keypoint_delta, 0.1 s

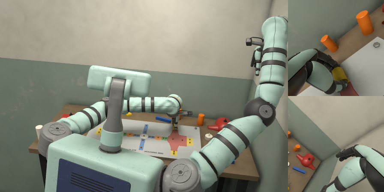R 444 350 955, -1 100 0, 22 0 98, 81, tips 13 -10 103, 18 89 104, 3 90 105. L 190 732 1121, 13 99 -2, -5 -1 -100, 22, tips 13 -20 104, 18 -58 105, 3 -53 104. Base. Camera 760, 2 45 89, 100 -4 0

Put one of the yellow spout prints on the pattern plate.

R500500501500499500500499500t500500500i500500500m500500500 L500492500502500516500500487t502486497i499511497m500501500
